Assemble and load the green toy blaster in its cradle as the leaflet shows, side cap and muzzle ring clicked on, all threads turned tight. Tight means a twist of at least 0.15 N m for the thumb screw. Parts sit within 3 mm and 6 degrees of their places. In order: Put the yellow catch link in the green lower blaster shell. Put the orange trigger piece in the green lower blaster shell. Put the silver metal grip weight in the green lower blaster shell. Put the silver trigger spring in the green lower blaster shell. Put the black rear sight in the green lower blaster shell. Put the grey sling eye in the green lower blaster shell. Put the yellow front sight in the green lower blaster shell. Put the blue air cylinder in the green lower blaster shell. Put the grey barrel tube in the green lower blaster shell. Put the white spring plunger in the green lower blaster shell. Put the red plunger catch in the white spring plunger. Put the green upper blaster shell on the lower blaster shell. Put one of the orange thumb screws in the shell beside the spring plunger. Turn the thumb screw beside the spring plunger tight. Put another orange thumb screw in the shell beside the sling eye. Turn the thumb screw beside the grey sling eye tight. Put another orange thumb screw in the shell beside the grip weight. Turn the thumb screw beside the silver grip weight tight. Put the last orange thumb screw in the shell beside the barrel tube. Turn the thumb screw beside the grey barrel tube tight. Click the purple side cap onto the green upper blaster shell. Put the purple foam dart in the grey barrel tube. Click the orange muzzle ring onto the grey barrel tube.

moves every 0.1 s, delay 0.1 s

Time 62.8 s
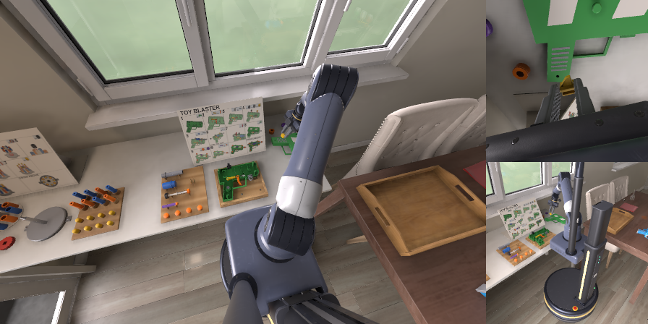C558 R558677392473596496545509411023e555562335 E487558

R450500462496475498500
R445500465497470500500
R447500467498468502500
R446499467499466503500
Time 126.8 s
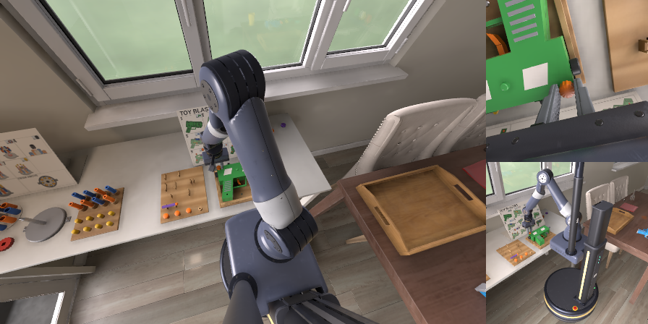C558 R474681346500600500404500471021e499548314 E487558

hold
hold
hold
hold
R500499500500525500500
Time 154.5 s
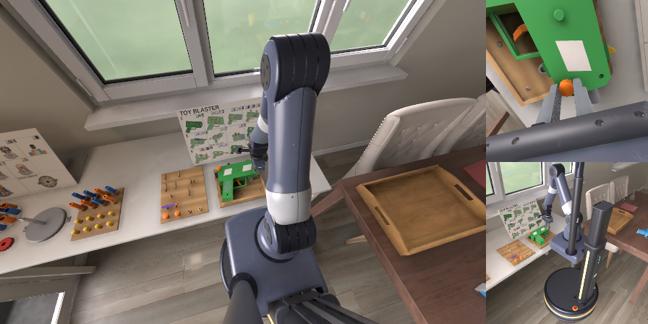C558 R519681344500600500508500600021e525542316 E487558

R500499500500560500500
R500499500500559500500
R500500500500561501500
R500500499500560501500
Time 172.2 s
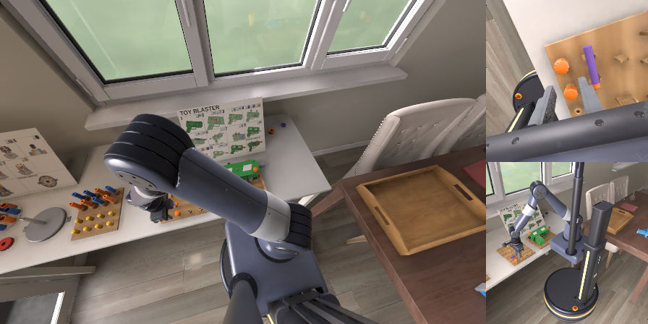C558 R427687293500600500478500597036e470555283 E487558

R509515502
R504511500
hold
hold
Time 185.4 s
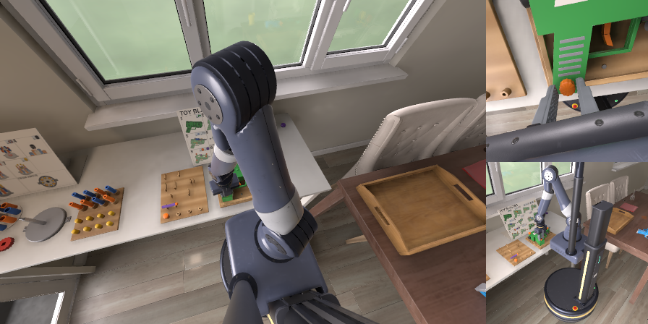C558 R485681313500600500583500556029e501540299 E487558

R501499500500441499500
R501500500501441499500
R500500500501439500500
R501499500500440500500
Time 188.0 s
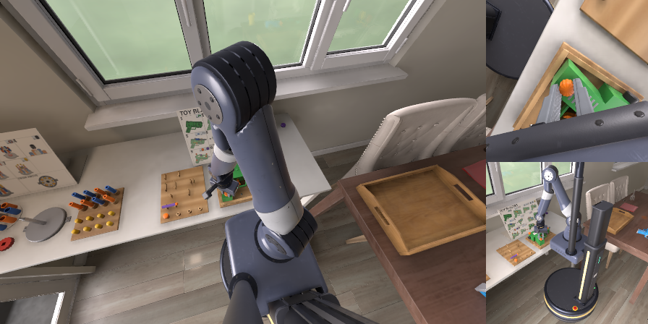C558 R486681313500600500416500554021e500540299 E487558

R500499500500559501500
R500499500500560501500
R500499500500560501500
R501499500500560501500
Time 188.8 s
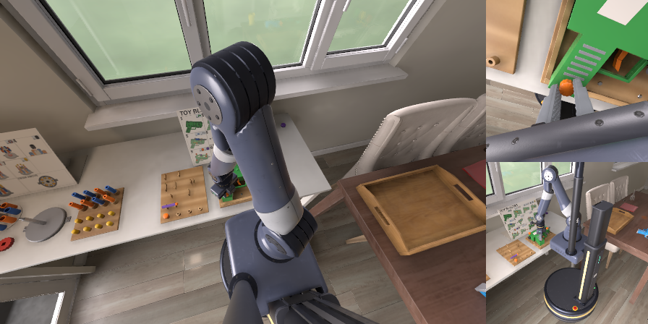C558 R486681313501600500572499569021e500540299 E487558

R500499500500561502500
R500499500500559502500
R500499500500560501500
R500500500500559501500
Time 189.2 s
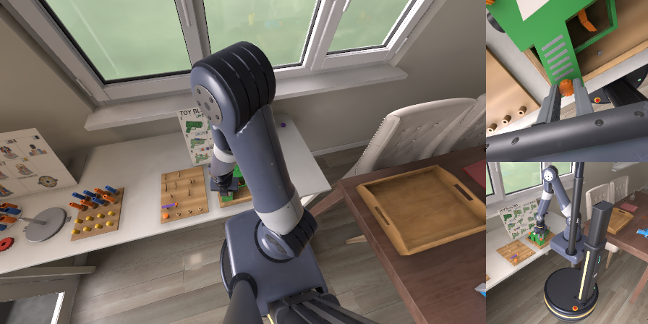C558 R486681313500600500599500485021e500540299 E487558

R500500500500560502500
R500499500500560502500
R500499500500555501510
R500499500500536501508
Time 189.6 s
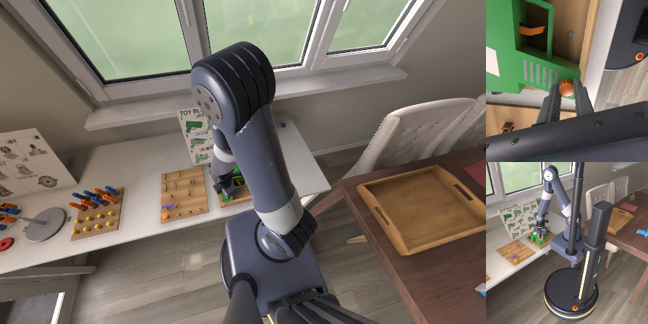C558 R486681313500600500551500414021e500540299 E487558

hold
hold
R501500499500496500500
R501500499500475500500
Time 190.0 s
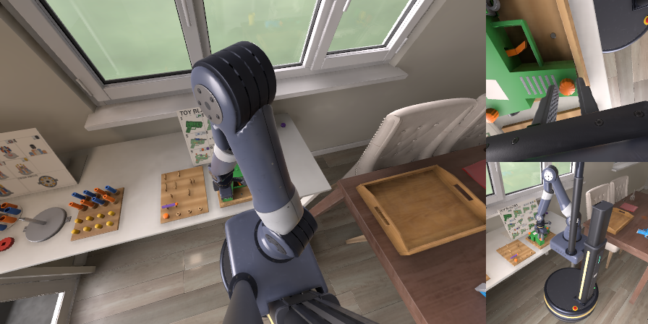C558 R485681313500600500522500402029e501540299 E487558

R501500500500452500500
R501500500501443500500
R501499500501441500500
R501499500500441499500
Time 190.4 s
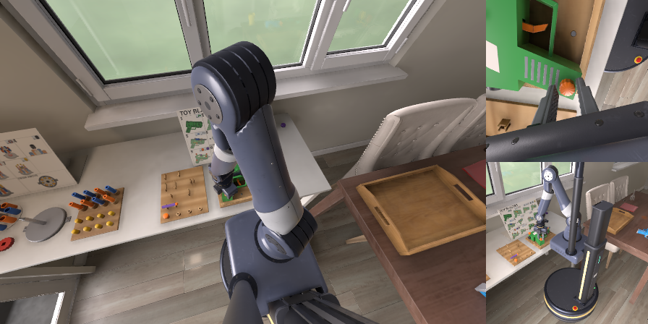C558 R486681313499600500580501440029e501540299 E487558

R501500500500441499500
R500500500500440500500
R501499500501440500500
R501499500501441500500
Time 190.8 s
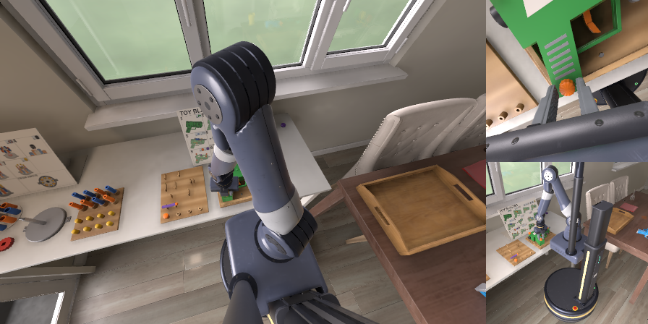C558 R485681313500600500599500514029e500540300 E487558

R501500499500440499500
R501500500500440499500
R500500500500441500500
R500499500501441500500
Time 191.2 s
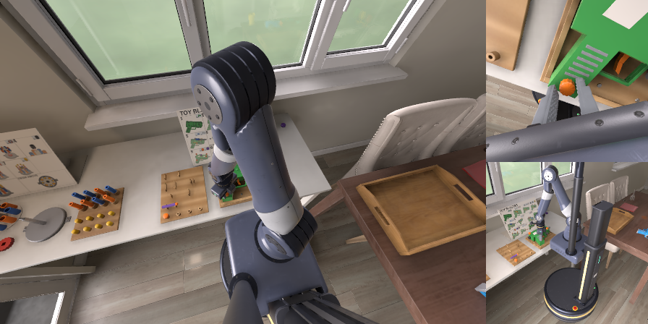C558 R486681313500600500550500587029e500540299 E487558

R501499500501441500500
R501500500500441500500
R501500500500441499500
R501500500501440499500
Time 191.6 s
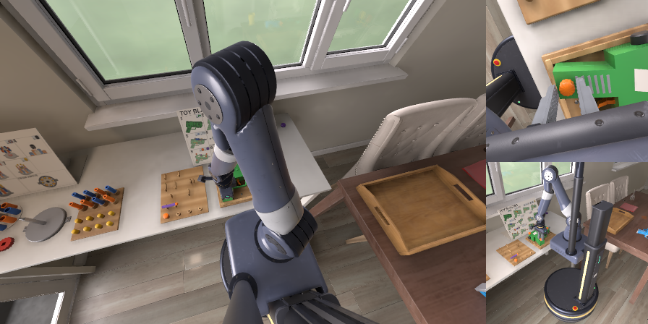C558 R485681313500600500465500594029e501540299 E487558

R501499500501440500500
R501499500500440500500
R501500500500440500500
R500500500500440500500
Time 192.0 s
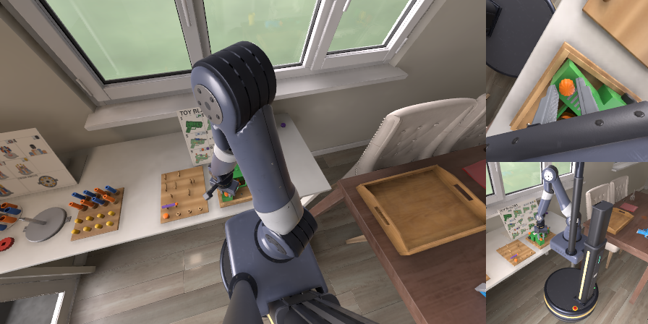C558 R486681313500600500405500530029e501540299 E487558

R501500499501445500483
R501499500501465500500
hold
hold
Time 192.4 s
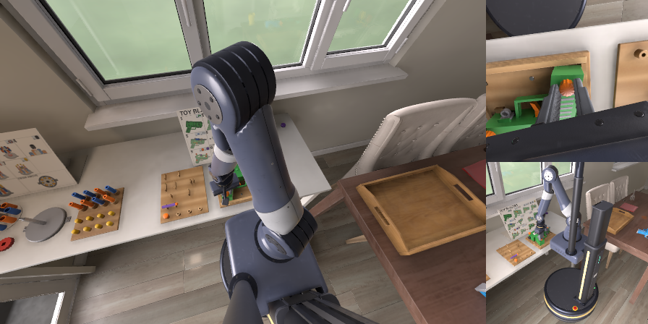C558 R486681313500600500410500457021e500540299 E487558

hold
R500499500500500500500
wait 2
R500500500500524500500
R500500500500547500500
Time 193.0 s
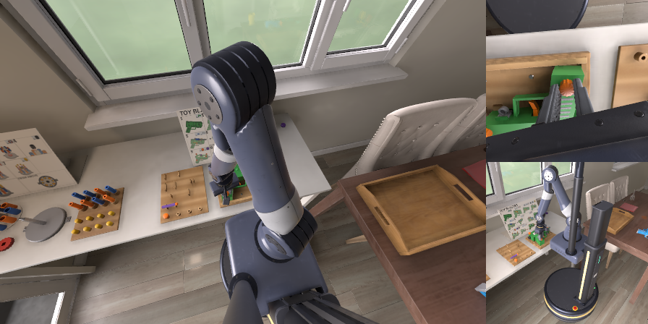C558 R486681313500600500408500460021e500540299 E487558

R500499500499555501500
R500499500499556501500
R500499500500557501500
R501500500500557501500
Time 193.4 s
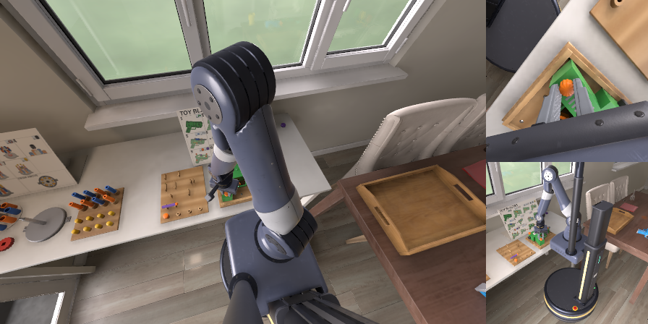C558 R486681313500600500408500540021e500540299 E487558

R501500500500557501500
R501499499500557501500
R501499499500556501500
R500499500500557501500
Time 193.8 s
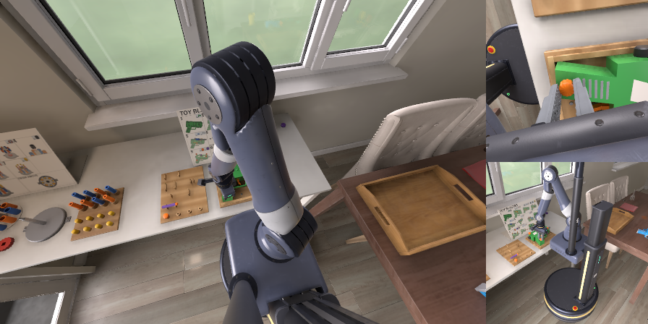C558 R486681313500600500470500595021e500540299 E487558

R500499500500556501500
R501499500499556501500
R501499500499556501500
R501499500499556501500
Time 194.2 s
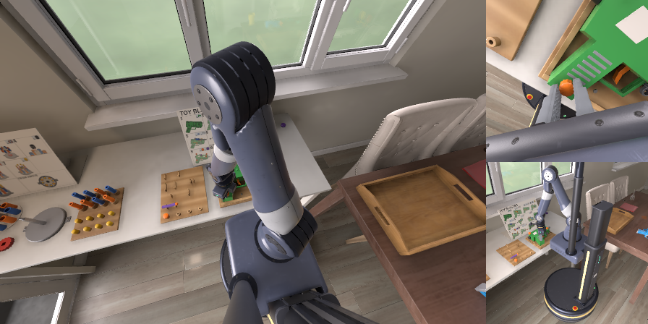C558 R486681313500600500551500586021e500540299 E487558

R500500499499557501500
R500500499499557501500
R500499499499556501500
R500499500500557501500
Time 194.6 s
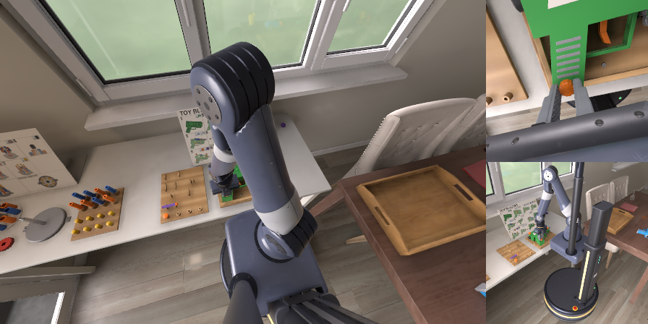C558 R486681313500600500598500518021e500540300 E487558

R500499500500556501500
R500499500500557501500
R500499500500556501500
R500499500500556501500
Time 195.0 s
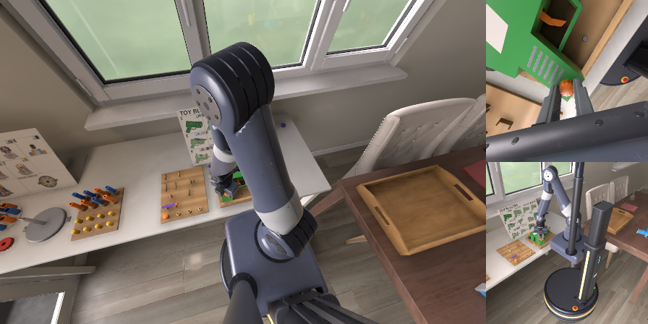C558 R486681313501600500579499438021e500540300 E487558

R500499500500556501500
R500499500500553501500
R500499500500533501500
R501499499500513501500
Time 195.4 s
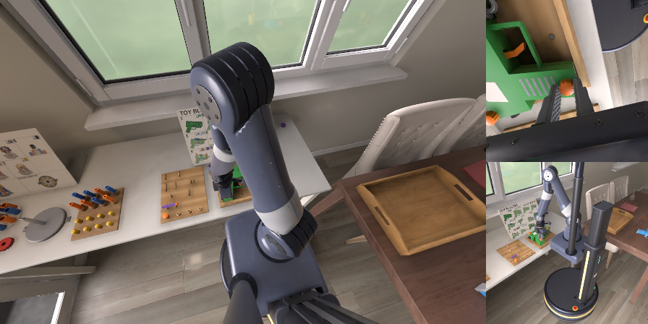C558 R485681313500600500513500401021e500540300 E487558

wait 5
R501499499
hold
hold
hold
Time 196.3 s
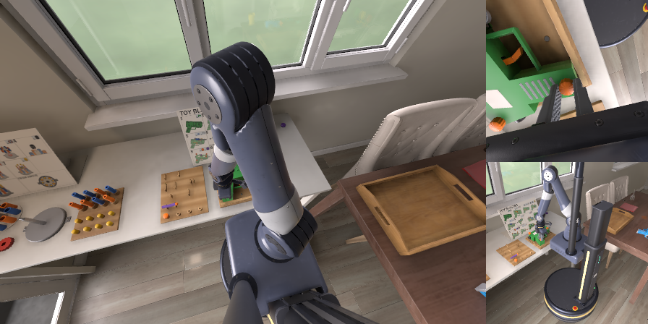C558 R486681313500600500508500400021e500540300 E487558

R501499499500500500510
R501499499500500500508
R500499500
hold
hold
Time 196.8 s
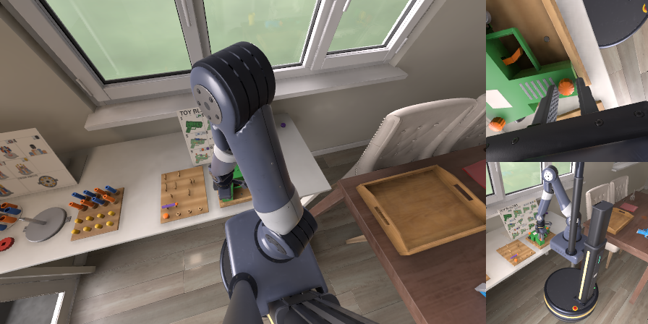C558 R486681313500600500508500400029e500540299 E487558

hold
R501492500
R499484499500498500507
R486483496500487500500
R470487492500476500500
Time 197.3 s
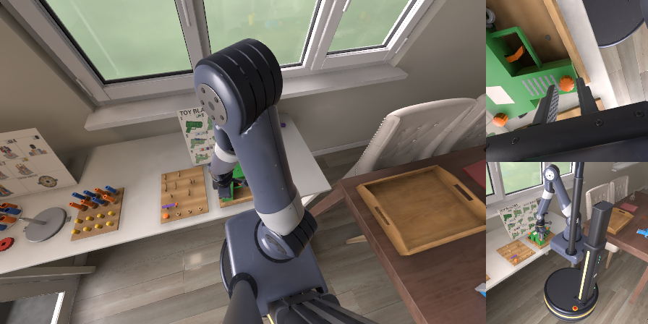C558 R485678313500600500509500400029e503538297 E487558

R455492488500472500500
R446497486500474500500
R441500485500475500500
R440500485500475500500
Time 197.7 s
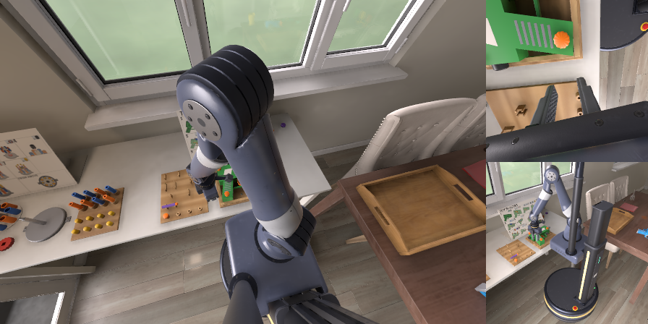C558 R467674309500600500545500411036e497538290 E487558

R441499485500475501500
R442499485500476501500
R441499485500475500500
R444501486500475500500
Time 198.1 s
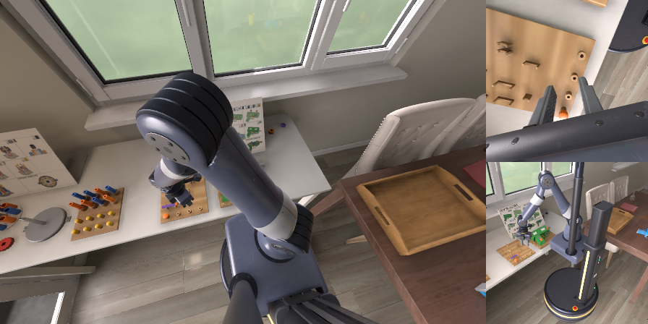C558 R441674302500600501574500433036e484544286 E487558

R454511489499476501500
R469522493499479501500
R485525497500486501500
R495522499500492501500
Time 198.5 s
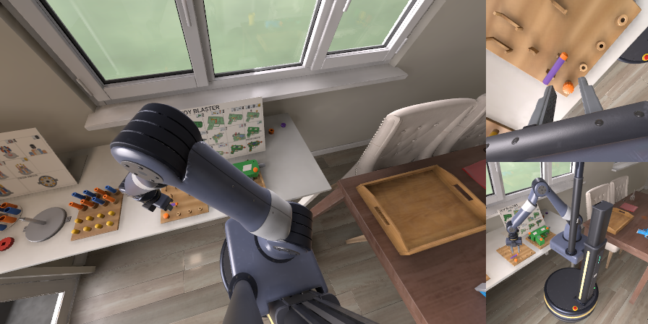C558 R421679297501600500593499463036e472554284 E487558

R500513500
hold
hold
hold
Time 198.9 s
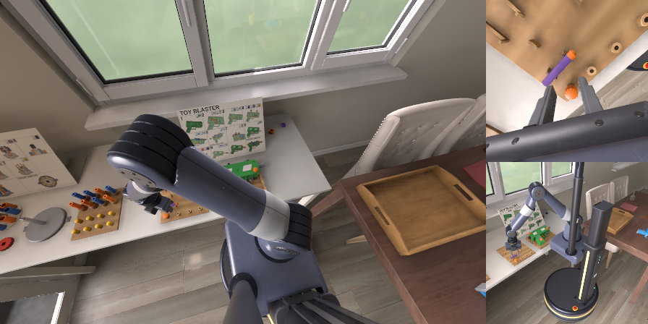C558 R420686297500600500595500470036e468558285 E487558

hold
hold
hold
R501500501
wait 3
R498503489
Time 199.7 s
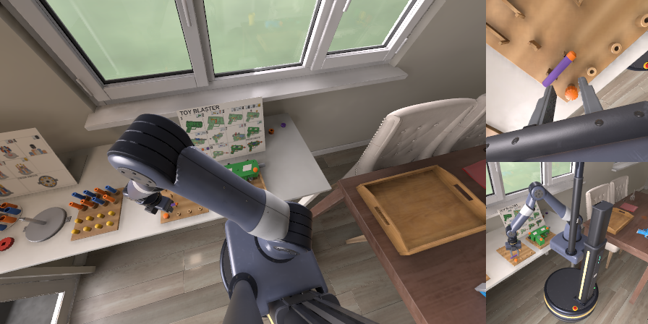C558 R420686297500600500595500470036e468558285 E487558

R495507480
R495512483
R498514492
R501510497
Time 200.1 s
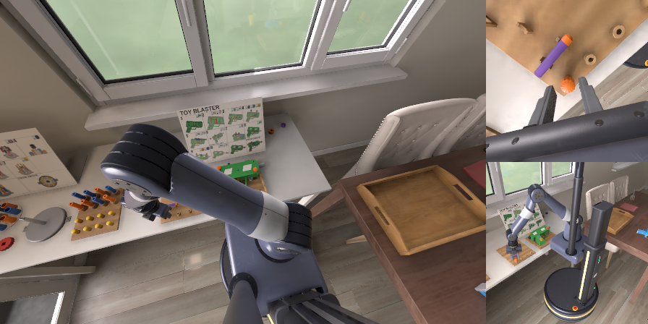C558 R418690292500600500595500470036e466560282 E487558

R501503499
hold
hold
R501501500
R501502500500500500476
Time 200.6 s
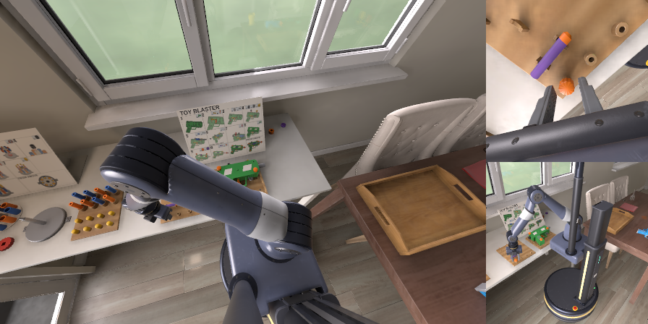C558 R418692291500600500595500470036e464562282 E487558

hold
hold
hold
R501498500
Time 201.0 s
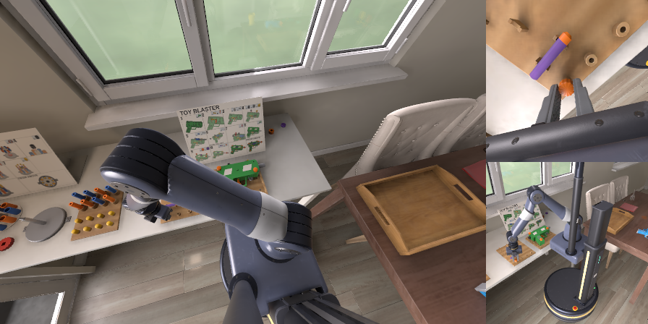C558 R418692291500600500595500470021e464562282 E487558

R501489500
R501479500500498500500
R501465500500488500500
R504457502500477500500
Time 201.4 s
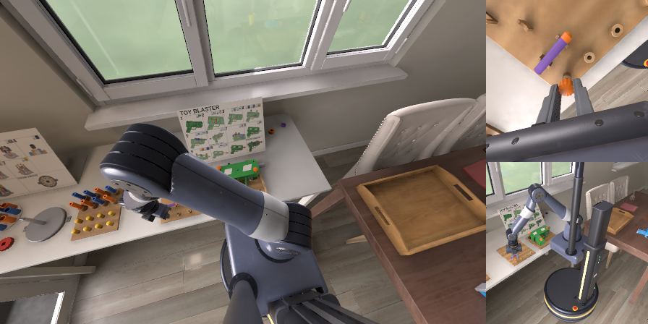C558 R418684291500600500597500478021e469557281 E487558

R517460511500467500500
R531468521501460499500
R542482528501460499500
R548494531500462499500
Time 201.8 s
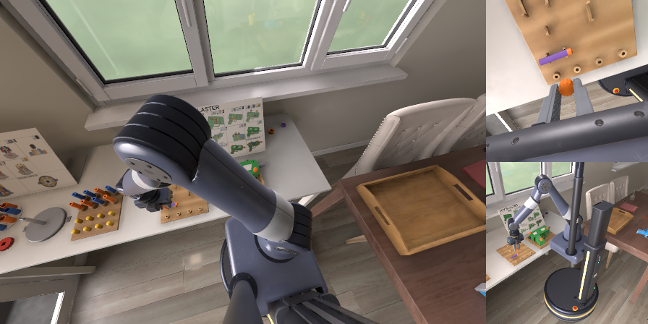C558 R429670299500600500595500531021e481546283 E487558

R552500534500462499500
R552500534501462499500
R550500534501462500500
R550500534501462500500
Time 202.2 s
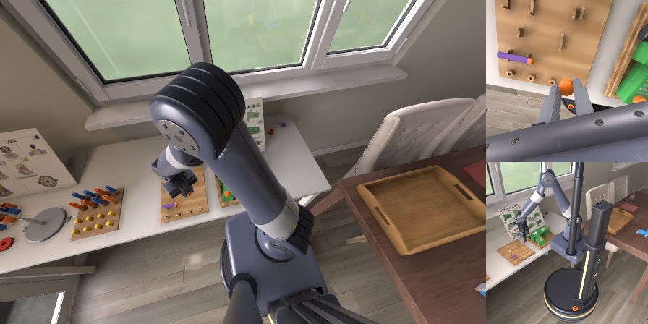C558 R448670311500600500569501573021e490541289 E487558

R552500535501461499500
R552500534501462499500
R550500533501463499500
R552500534501462499500
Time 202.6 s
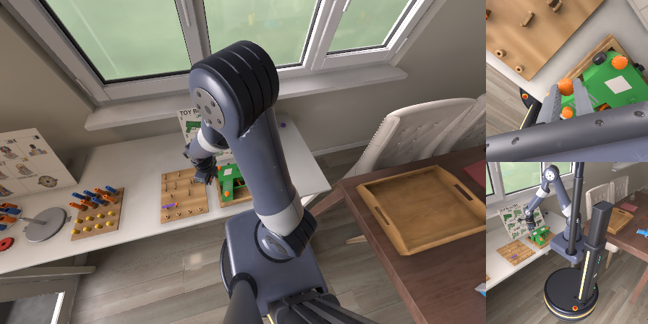C558 R473670328499600499511501599021e504538298 E487558

R551500534501462499500
R551500534501461499500
R548499532501459499500
R545499531501456499500
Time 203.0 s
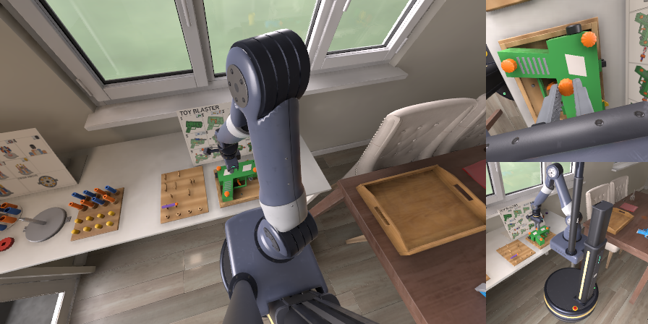C558 R492670340499600499461501592021e512538303 E487558

R544500530501453499500
R543501529501453499500
R539501526501455499500
R534502523501460499500
